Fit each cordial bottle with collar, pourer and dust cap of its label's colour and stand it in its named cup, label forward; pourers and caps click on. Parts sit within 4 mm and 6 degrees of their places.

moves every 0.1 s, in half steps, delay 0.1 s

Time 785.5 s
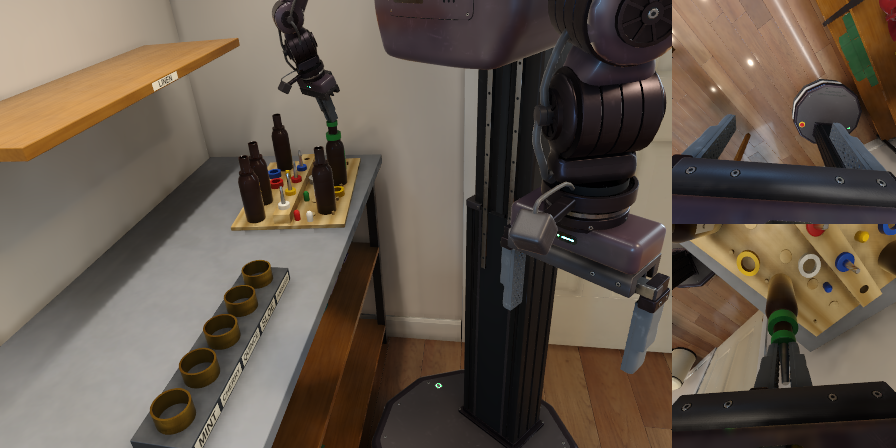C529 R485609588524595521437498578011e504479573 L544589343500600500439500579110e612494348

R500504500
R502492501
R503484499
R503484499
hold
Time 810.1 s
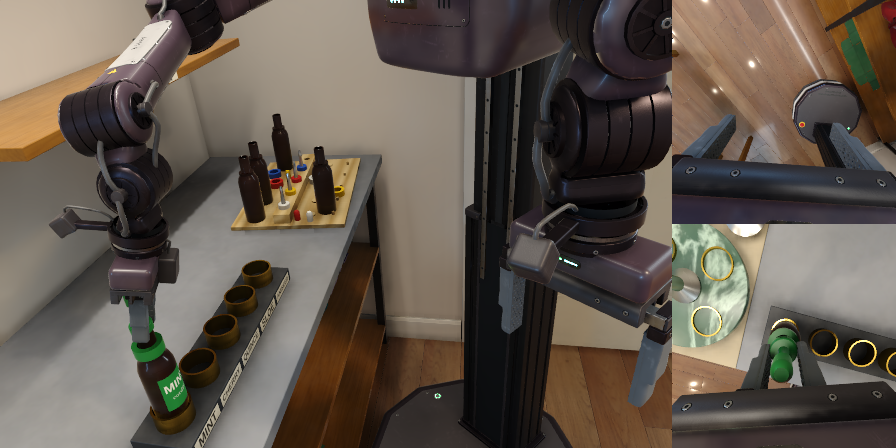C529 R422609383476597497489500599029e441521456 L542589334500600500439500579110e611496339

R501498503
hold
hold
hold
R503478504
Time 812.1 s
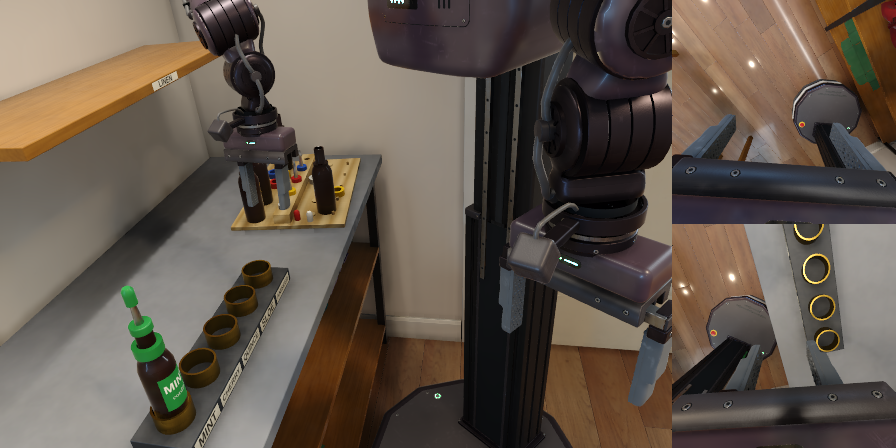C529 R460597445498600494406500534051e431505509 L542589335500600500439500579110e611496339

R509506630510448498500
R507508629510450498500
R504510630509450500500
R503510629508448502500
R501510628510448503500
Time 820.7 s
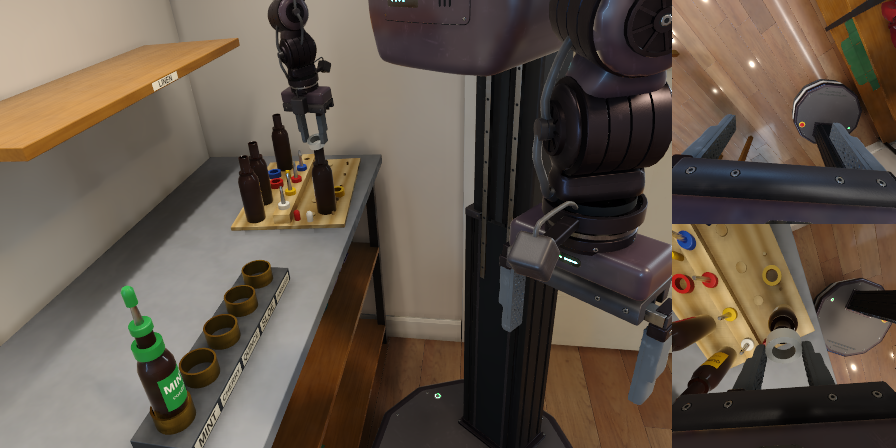C529 R475608544504600508588500452041e486466556 L542589335500600500439500579110e611495338

R501510507
R502512505
R502512501
R504508504
R506502510497500501500
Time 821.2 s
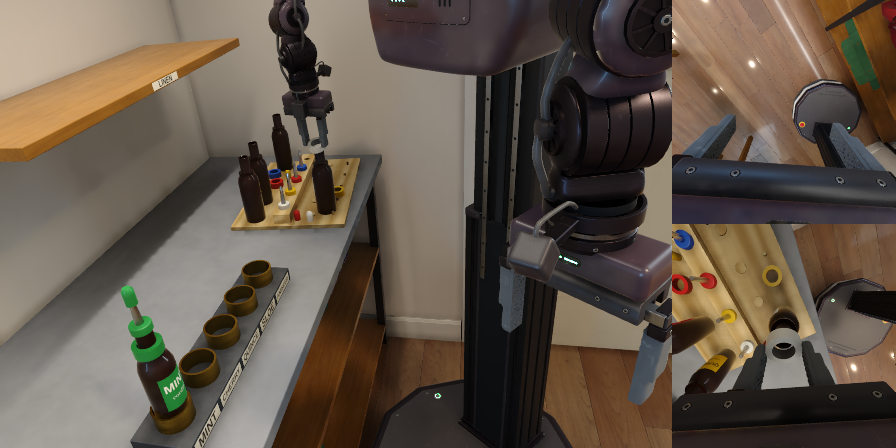C529 R475611544504600508588500452041e484469556 L542589335500600500439500579110e610495338

R507500508487500507500
R504502504476500513500
R503502504470500516500e531496504
R502502505469500518500
R503506504471500517500
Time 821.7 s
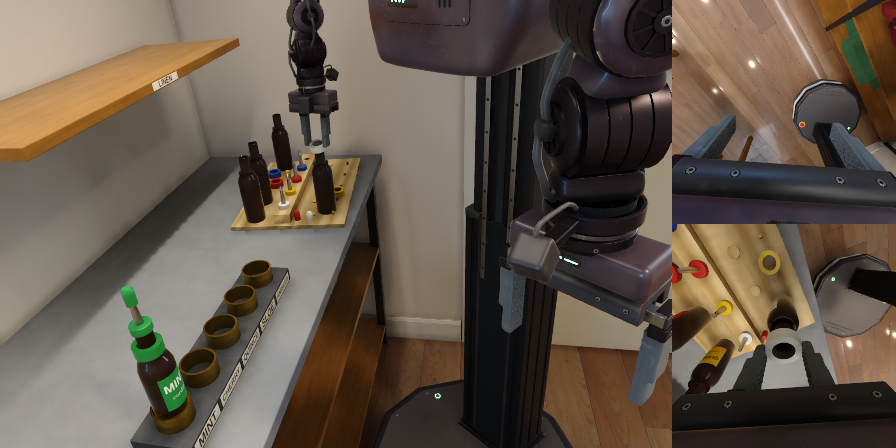C529 R476611546495599489588500452041e489467557 L542589335500600500439500579110e611495338

R502512501478500513500
R501524498487500509500
R501534498
R500532500
R499524502501500498515
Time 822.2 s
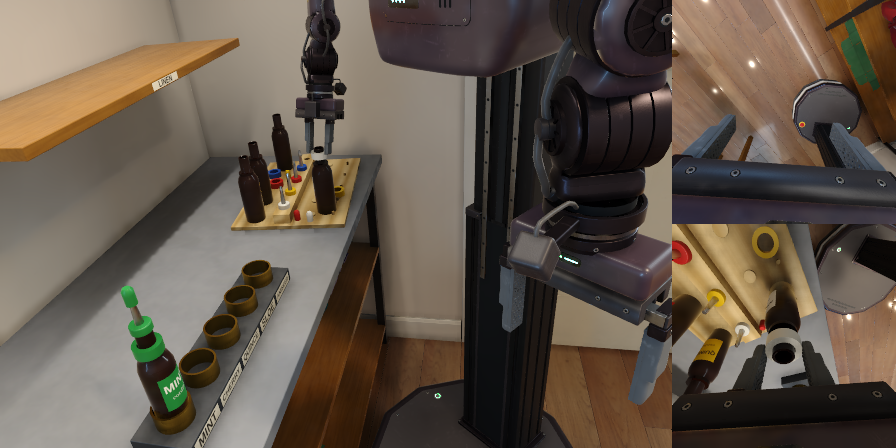C529 R476617546486596475588501452041e490474560 L542589335500600500439500579110e611495338

R502512501
R503504499500500500500
hold
hold
hold
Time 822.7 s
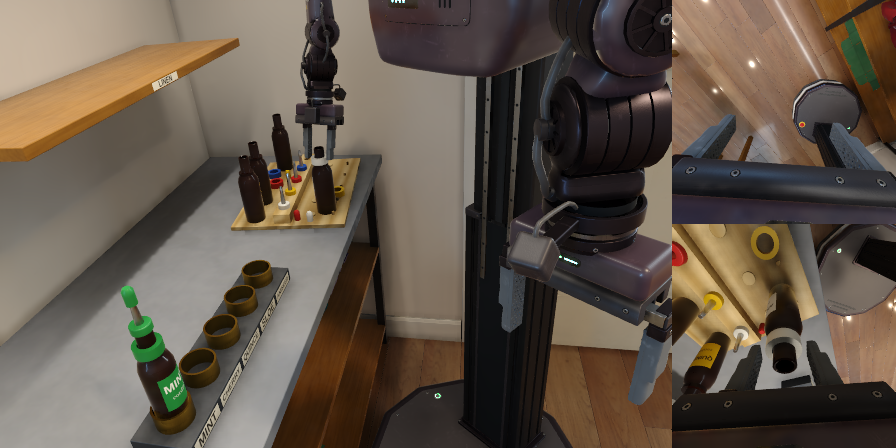C529 R476620546486596475588500452056e488477561 L542589335500600500439500579110e611495338

hold
hold
R504476502
R502454501500500500463e526456488
R496448500503502499500e528450485
R480452499505506498500
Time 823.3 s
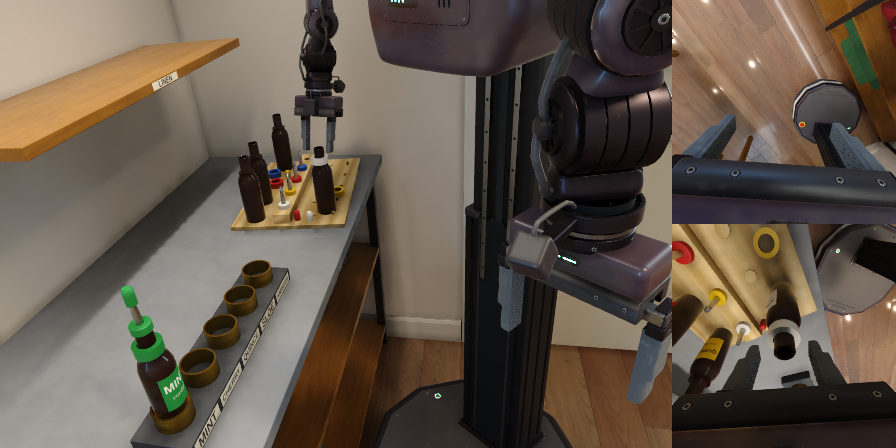C529 R475614546487596476588500452056e491472560 L542589335500600500439500579110e610495338

R447470498513516491500
R417494496521524486500
R407528498522526482500
R411556498521524484500
R432584497517518488500
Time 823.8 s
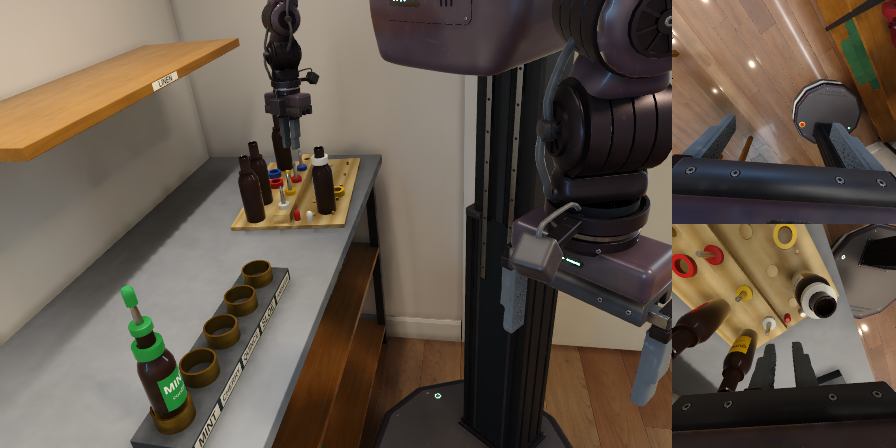C529 R457613545495600493578499437019e486470557 L542589334500600500439500579110e610495338

R459598497511512492500
R485582499
R497556501503502499500
R504526502
R503508499
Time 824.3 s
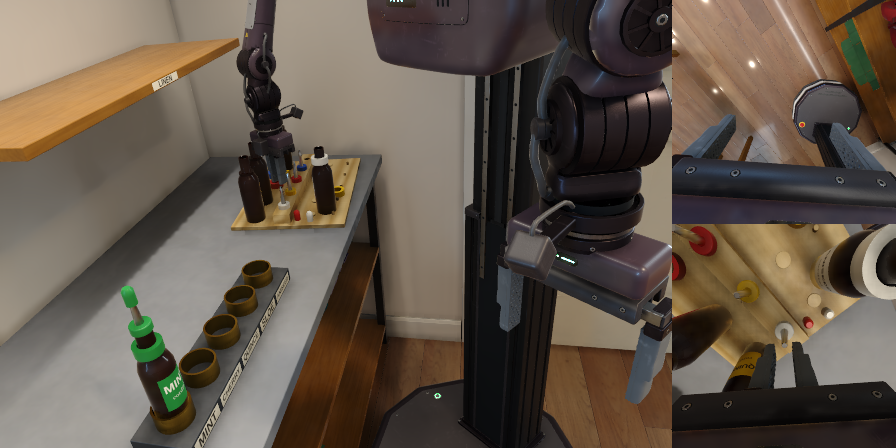C529 R449633545501600500572500431019e468490557 L542589335500600500439500579110e611495338

hold
hold
R502514501
R502532501
R504548502
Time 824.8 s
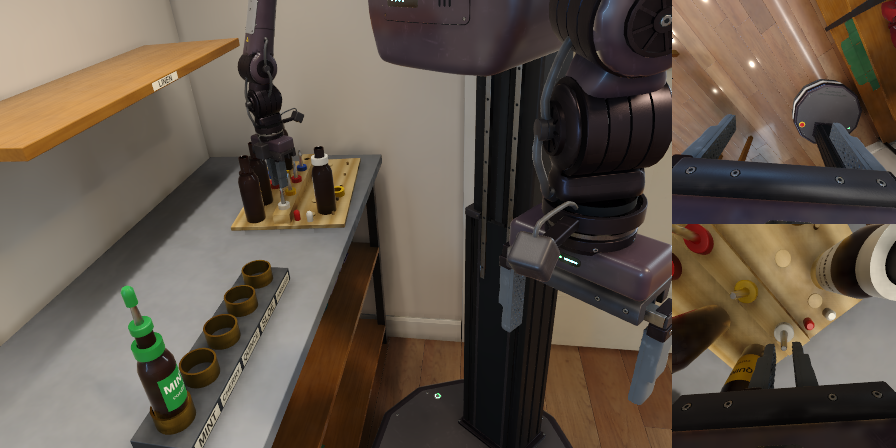C529 R449636544500600500572500431019e466493556 L542589335500600500439500579110e611495338

R502554501
R502544501
R502528501
R502512501
hold
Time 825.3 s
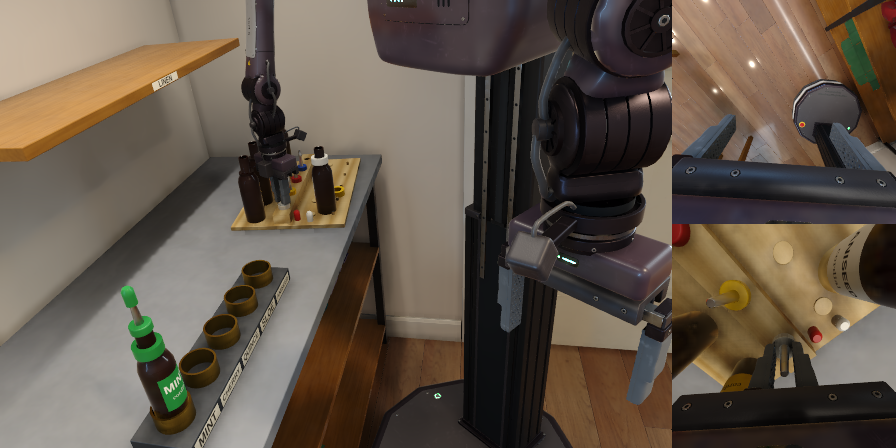C529 R449647545500600500572500431019e460503553 L542589335500600500439500579110e611495338

hold
R503500499499500502481
hold
R502498501500500500500
R502498501
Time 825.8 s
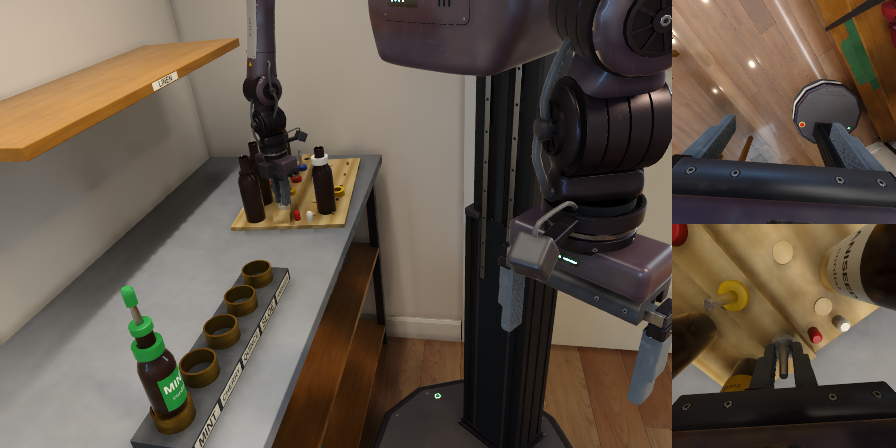C529 R449647545500600500572500431012e460503553 L542589335500600500439500579110e611495338

hold
hold
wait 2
R502476501
R502448501
R504416500e551432528
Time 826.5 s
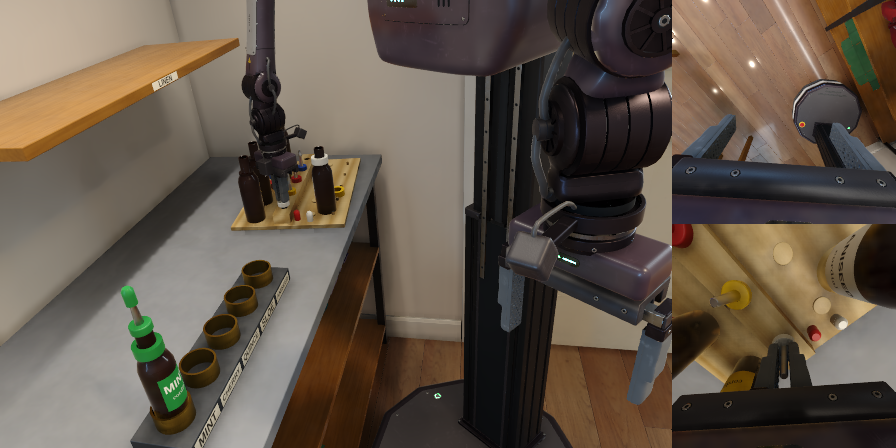C529 R449644545500600500572500431011e461502553 L542589335500600500439500579110e611495338

R509394500e567416527
R520380501e576406518
R530378504e581402507
R546384503e585402496
R563398505e584408484
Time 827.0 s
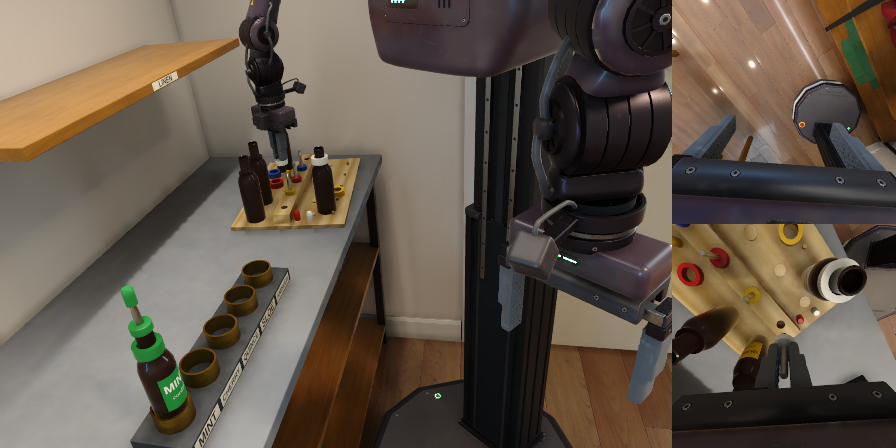C529 R453614545499600500572501431011e479478559 L542589335500600500439500579110e611496338

R584426506e576422478
R597456508e562442475
R580486506e537468485
R554504505e515492496
R527508504
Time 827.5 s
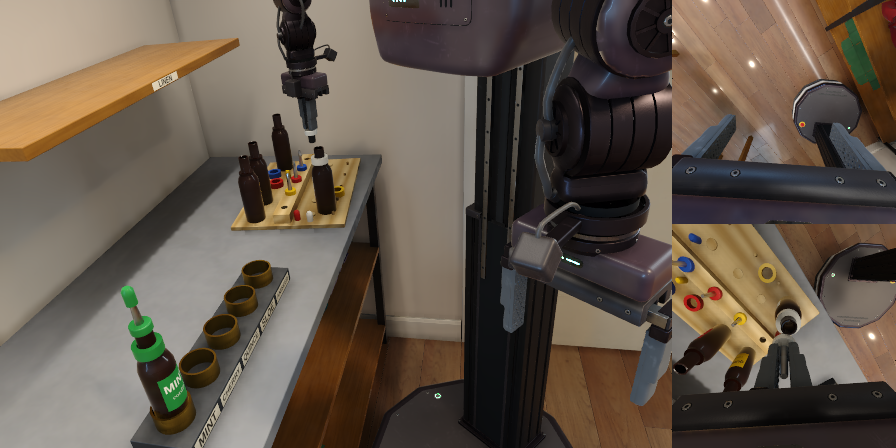C529 R474601546499600500572501431011e497460554 L542589335500600500439500579110e611495338

hold
hold
hold
R503506499
R503514499
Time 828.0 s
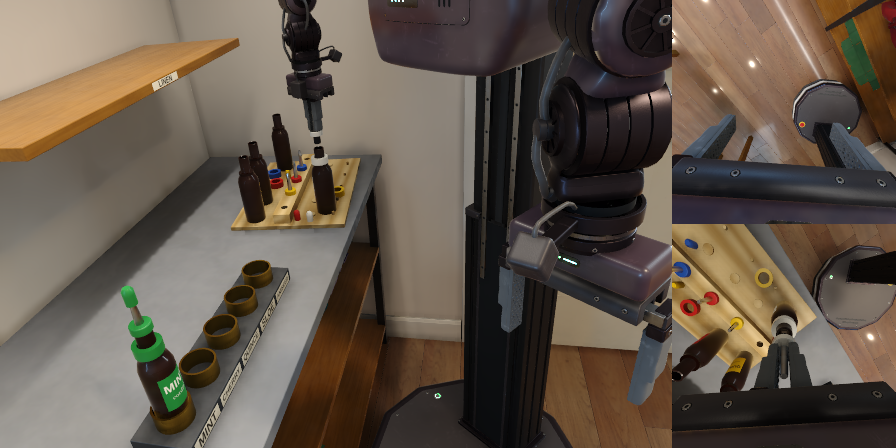C529 R476602547500600500572500431011e498460554 L542589335500600500439500579110e610495338

R502524501
R501530503
R501520503
hold
hold
